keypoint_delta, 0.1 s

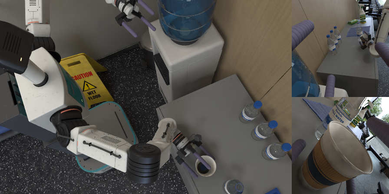R 133 1139 89, 67 9 -73, 6 -100 -6, 116. L -96 827 648, 65 7 -76, -76 1 -65, 116. Camera 2083, -11 93 36, 99 12 0

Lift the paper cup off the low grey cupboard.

R503501496501500500501500500 L500500500499500501499500501
